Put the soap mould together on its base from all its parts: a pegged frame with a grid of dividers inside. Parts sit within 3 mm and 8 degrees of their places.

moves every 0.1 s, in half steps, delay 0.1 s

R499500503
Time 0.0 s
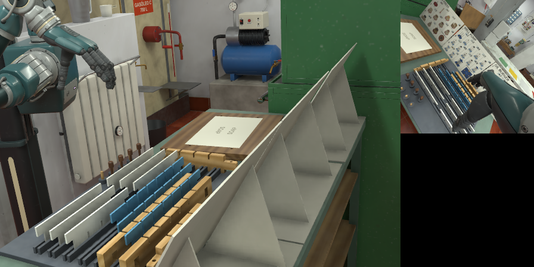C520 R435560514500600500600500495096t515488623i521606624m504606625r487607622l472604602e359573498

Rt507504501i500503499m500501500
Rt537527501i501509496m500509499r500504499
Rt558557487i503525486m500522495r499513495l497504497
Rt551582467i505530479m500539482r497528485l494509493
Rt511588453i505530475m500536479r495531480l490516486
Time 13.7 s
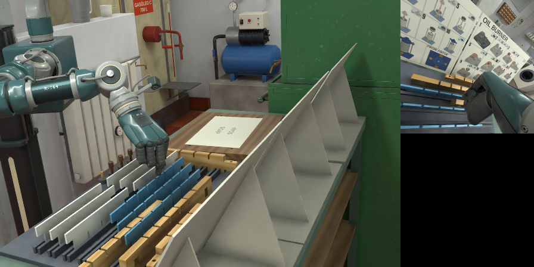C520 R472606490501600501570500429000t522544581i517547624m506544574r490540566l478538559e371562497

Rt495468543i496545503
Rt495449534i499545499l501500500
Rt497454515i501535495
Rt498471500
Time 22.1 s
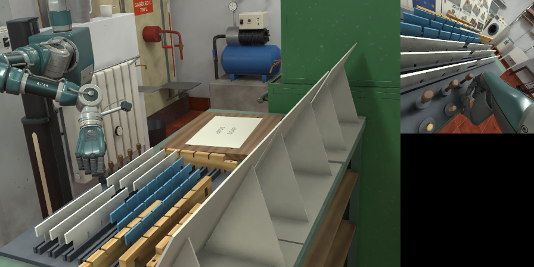C520 R428633544501600501513501401000t518536607i519555609m506543574r490540566l478539560e346553561

Rt500501498m500500497r500500497l501500497
Rt500503499i500497499
Rm500500497r500500497
Rm500500497r500500497l500500498
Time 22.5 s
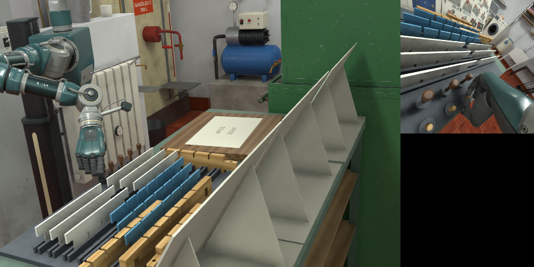C520 R428633544501600501513501401000t518535606i519555607m507544572r490540564l479539557e346553561

Rm500500497
Rt500501499i500498499m500500499r500500499
Rt500500499i500500499m500500502r500500502l500500501
Rt500499500i500501500r500500502
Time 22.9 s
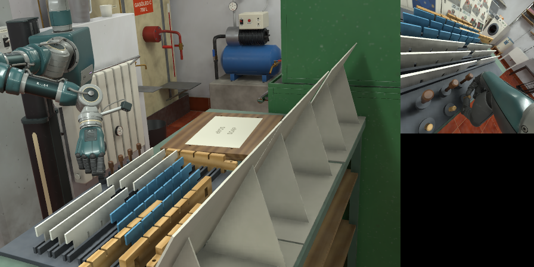C520 R428633544501600501513501401000t518535606i519555608m507544569r490540561l479539555e346553561

Rt500498500i500502500
Rt500497501i500503500
Rt500497500i499503500
Rt500496500i499507500m500500501r500500501l501500501
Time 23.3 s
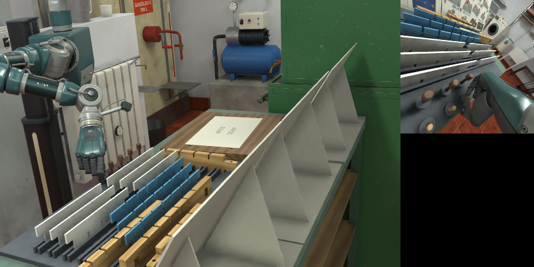C520 R428633545501600501513501401002t518533606i519557608m507544571r490540563l478539557e346553561

Rt500498500m500500502r500500502l500500502
hold
Rm500500502l500500502
R498488501r500500501
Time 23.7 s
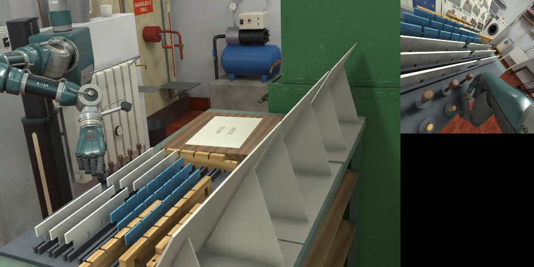C520 R428633545501600501513501401008t517530606i518563608m507544573r490540565l478539558e346553561

R496472501502502499500
R496468501
R497482503
hold
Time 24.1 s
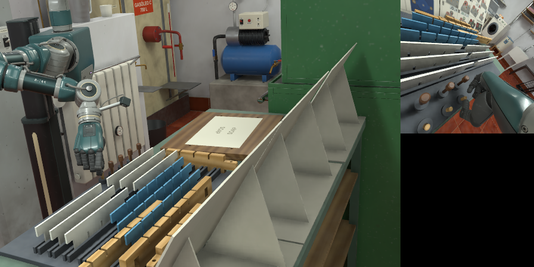C520 R427629544501600502512502401008t517530606i518564608m507544574r490540566l478539559e344552562

hold
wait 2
R501506504
R501516504
R501522502498498501500
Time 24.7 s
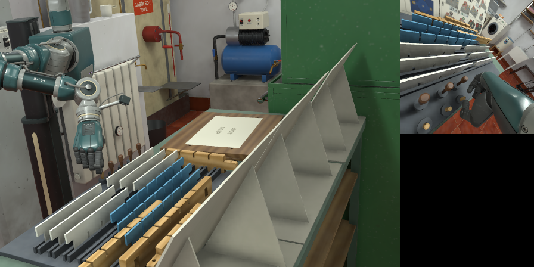C520 R427629544501600502512502401008t517530606i518564608m507544574r490540566l478539559e344552562

R501520502
hold
R501502502500500500500
hold
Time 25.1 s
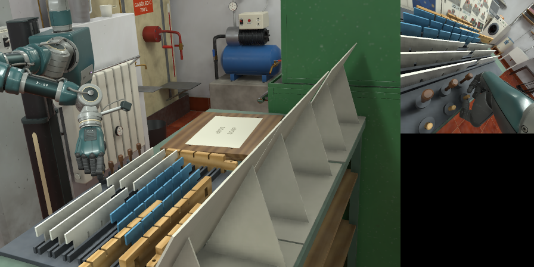C520 R427633545501600502513502401008t517530606i518564608m507544574r490540566l478539559e346552561

Rt500505500i500495500
hold
Ri501495500
Ri501495500
Rt500501500i501495500
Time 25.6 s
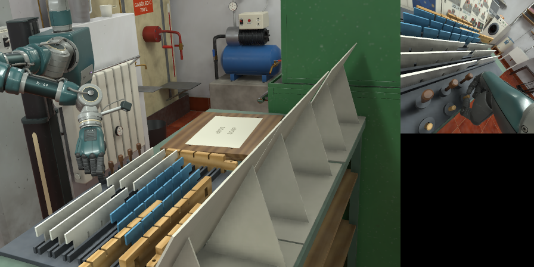C520 R427633545501600502513502401002t517535606i518559608m507544574r490540566l478539559e346552561

Rt500501500i500495500
Rt500498500i500499500
Rt500501498i500498498m500500499r500501499l501500499
Rt501503498i501497498m500500497r500500497l501500497
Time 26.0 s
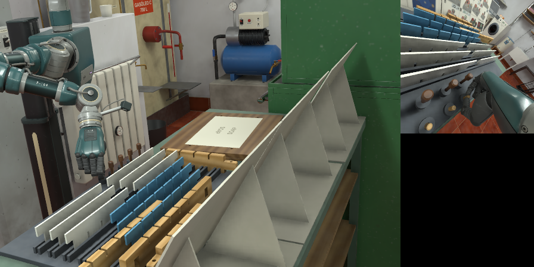C520 R427633545501600502513502401000t517535607i519555609m507544574r490540566l478539559e346552561

hold
Rt501504499i501496499m500500497r500500497
Rm500500497r500500497l500500498
Ri500496498m500500497l500500498
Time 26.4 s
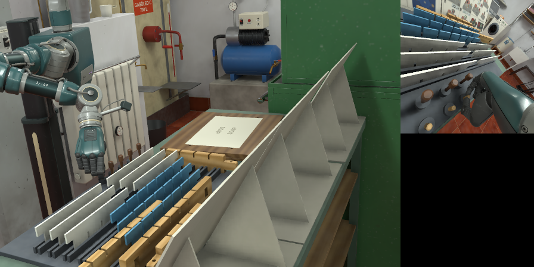C520 R427633544501600502513502401000t518535606i519555608m507544571r490540563l479539557e346552561

Rt500503499m500500497r500500497l500500498
Rm500500497l500501498
R499484503
R499458504m500501498r500501499l500501498e485498507
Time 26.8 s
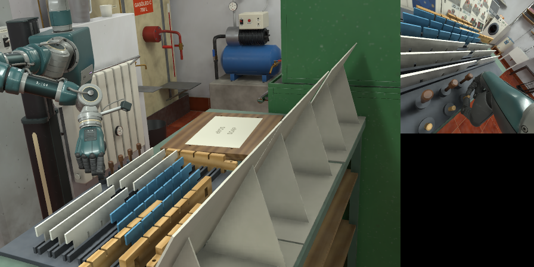C520 R427633544501600502513502401000t518536606i519555608m507544568r490540560l479539554e346552561

R499426504e474500510
R499400504
R514400519500494500500t500504499i501496498m500500499r499501499
R541418542500486500500
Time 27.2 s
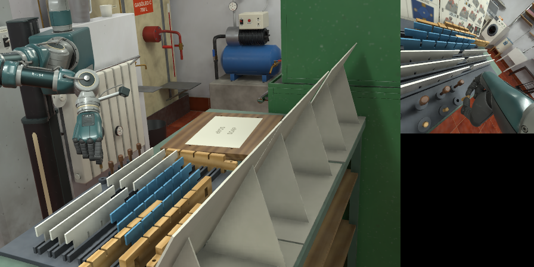C520 R428619545501600501514501401000t518536606i519554608m507545565r490541559l478541552e342552563

R568446562500476500500
R582472575500470500500
R588490579500468500500
R589498581499468498500
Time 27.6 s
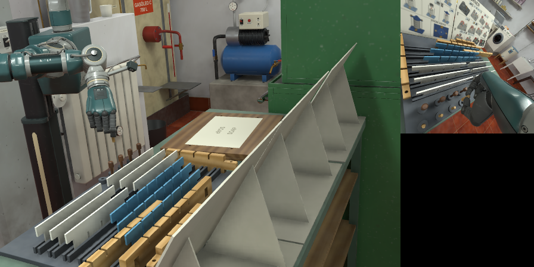C520 R439607555501600501528501404000t517536606i519555608m507545564r490541558l478541552e350555559

R587500582499468498500
R587498582499468498500
R586498580499468498500
R586500580499468498500
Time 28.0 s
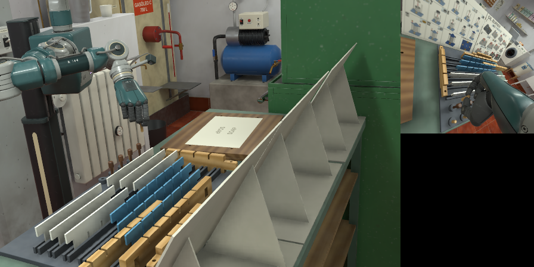C520 R457607572502600501549500413000t517536606i519555608m507545564r490541558l478541552e369563555

R584500580499468498500
R584498580499468498500e594528512
R584498580499468498500
R584498580499468496500
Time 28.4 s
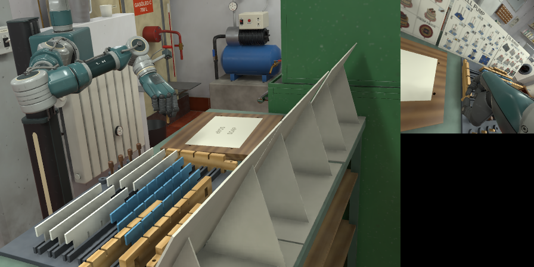C520 R474607588502600501567499426000t517536606i519555608m507545564r490541558l478541552e390571556

R583502583499468498500
R584500580499468498500
R584500580499468498500
R584498580499468496500
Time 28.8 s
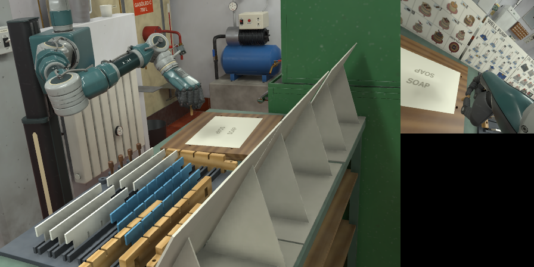C520 R492607604503600501582498443000t517536606i519555608m507545564r490541558l478541552e410576562

R584498580499468496500e575506545
R584500580501468496500e570504547
R584500578501468497500e566504550
R584500578499468498500e566506557
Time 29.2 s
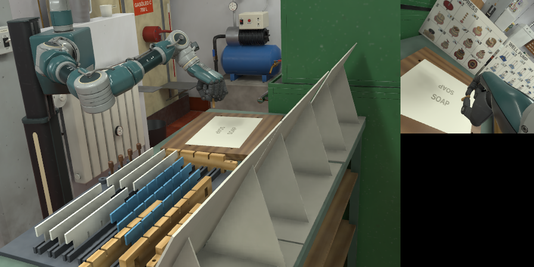C520 R510607620504600501593496464000t517536606i519555608m507545564r490541558l478541552e426578572

R584498580499468496500e566500561
R584500580499468496500
R582506579501468496500
R581518577501468497500
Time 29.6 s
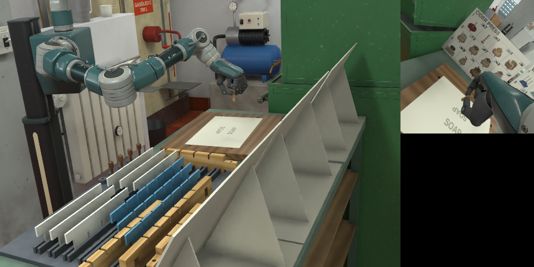C520 R527607636505600502599495486000t517536606i519555608m507545564r490541558l478541552e440578585

R572542567499472498500
R554570552499480498500
R533584531499488498500
R512580513
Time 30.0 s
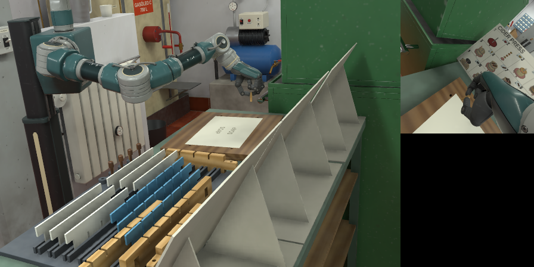C520 R542615650505600502600495505000t517536606i519555608m507545564r490541558l478541552e449581598

R501556502
R497528499501500497500
hold
hold
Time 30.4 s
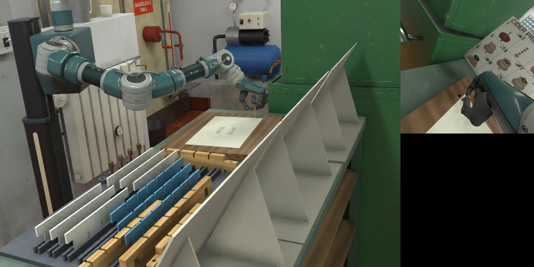C520 R544627652506600503600494507000t517536606i519555608m507545564r490541558l478541552e448587601

hold
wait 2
R497498503
R495500504
Re502494499
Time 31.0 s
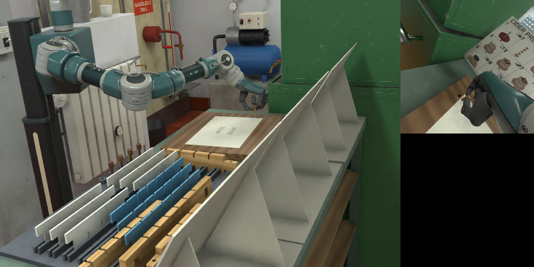C520 R544627652506600503600493507000t517536606i519555608m507545564r490541558l478541552e448587600

hold
hold
R509502510
R518504517501500497500
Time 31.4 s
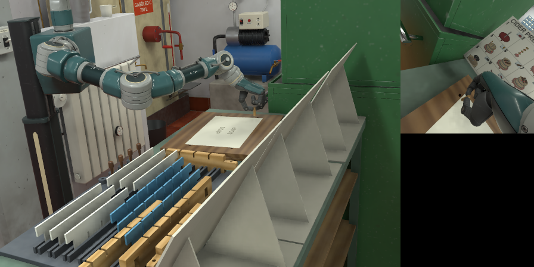C520 R544627652506600503600494507000t517536606i519555608m507545564r490541558l478541552e448586600

R516504516
hold
hold
hold
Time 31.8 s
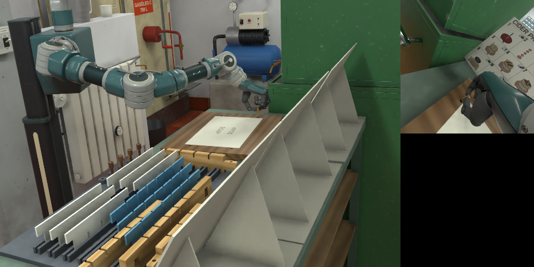C520 R547628654507600504599493507000t517536606i519555608m507545564r490541558l478541552e450586603

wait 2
R497500503
R497502503
R497504503499498498500
R499504503
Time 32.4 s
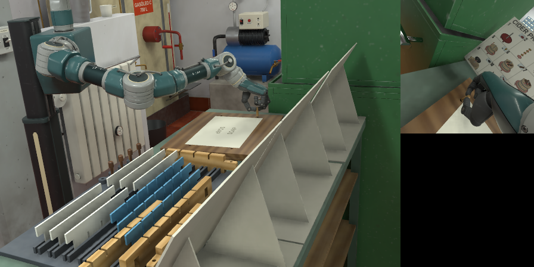C520 R547628654507600504599492507000t517536606i519555608m507545564r490541558l478541552e450587603

R499504503500500500500
R497506503
R497508503
R498510501
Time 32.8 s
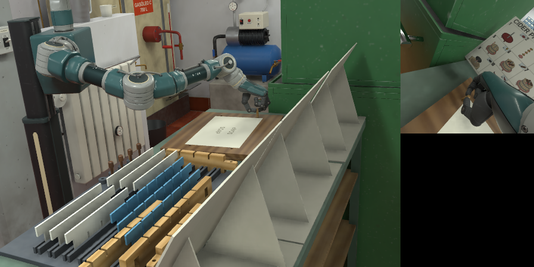C520 R547629654508600504599492508000t517536606i519555608m507545564r490541558l478541552e450587603

R498512501
R499512503
hold
hold
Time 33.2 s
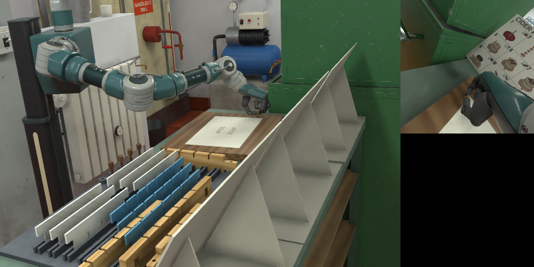C520 R547632654508600504599492508000t517536606i519555608m507545564r490541558l478541552e449588603

hold
hold
Rt501503499r500501499
Rt500501499i500498499
Rt500499500i500501500r500499500
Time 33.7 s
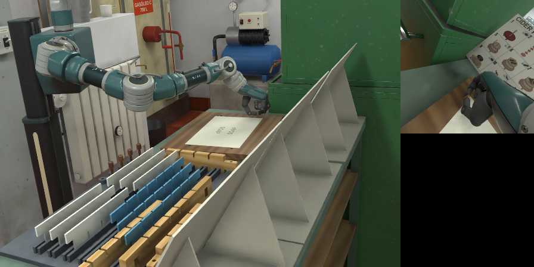C520 R547632654508600504599492508000t517536606i519555608m507545564r490541558l478541552e449589603

Rt500499500r500499500
Rt500498500i500502500
Rt500497501i500502500
Rt500495501i499505500m500500501r500500501
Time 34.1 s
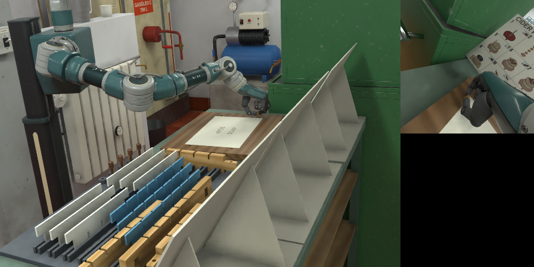C520 R547632654508600504599492508001t517534606i519556608m507545564r490541558l478541552e449589603

Rt500496500i499507499m500499505r500499503l500500503
Rt500498499m500499507r500499506l500499503
Rm499499507
Rr500500504l501498503
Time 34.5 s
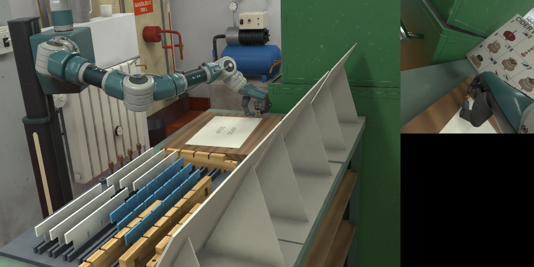C520 R547632654508600504599492508008t517530607i518563608m507543569r490540561l478540554e449589603

Rm500500503l501499503
Rr500500502
R497476503l500500502
R496448501
